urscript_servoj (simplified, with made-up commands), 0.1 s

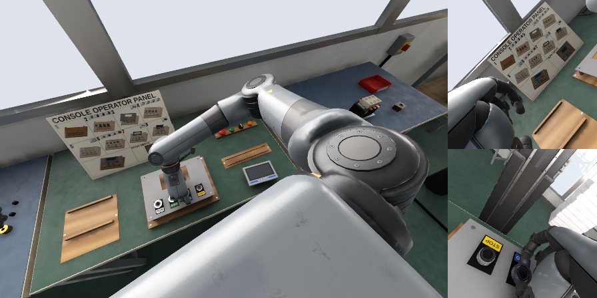R joints 65 34 -91 96 109 -67 -99, 367 -15 56, -1 1 -100, -95 31 1, 12, tips 16 27 107, 26 66 109, 6 44 72, -13 40 63. L joints 50 129 -73 138 109 -22 -9, 419 394 290, 0 0 -100, -91 42 0, 19, tips 18 -21 108, 26 -70 109, 6 -44 75, -13 -40 67. Torso joints 823. Base. Head -33 57. Camera 108 -36 714, 45 -29 -84, -54 -84 0
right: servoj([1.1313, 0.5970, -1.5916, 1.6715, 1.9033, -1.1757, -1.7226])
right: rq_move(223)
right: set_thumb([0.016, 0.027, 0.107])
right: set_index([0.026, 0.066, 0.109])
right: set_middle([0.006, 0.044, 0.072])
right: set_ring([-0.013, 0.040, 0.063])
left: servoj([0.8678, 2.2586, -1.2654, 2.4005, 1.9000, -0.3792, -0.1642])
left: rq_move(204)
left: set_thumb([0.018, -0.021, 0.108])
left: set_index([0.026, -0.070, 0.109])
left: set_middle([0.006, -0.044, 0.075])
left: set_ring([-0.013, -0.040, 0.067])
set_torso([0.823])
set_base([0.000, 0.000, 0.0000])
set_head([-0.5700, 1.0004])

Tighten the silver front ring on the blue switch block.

right: servoj([1.0839, 0.7613, -1.5994, 1.8317, 1.8362, -0.8559, -1.3155])
right: rq_move(255)
right: set_thumb([0.020, 0.044, 0.100])
right: set_index([0.025, 0.049, 0.100])
right: set_middle([0.006, 0.044, 0.068])
right: set_ring([-0.013, 0.040, 0.061])
left: servoj([0.8720, 2.2587, -1.2693, 2.3963, 1.9107, -0.3813, -0.1765])
left: rq_move(203)
left: set_thumb([0.018, -0.022, 0.108])
left: set_middle([0.006, -0.044, 0.074])
set_base([0.000, 0.000, 0.0001])
set_head([-0.5686, 1.0002])
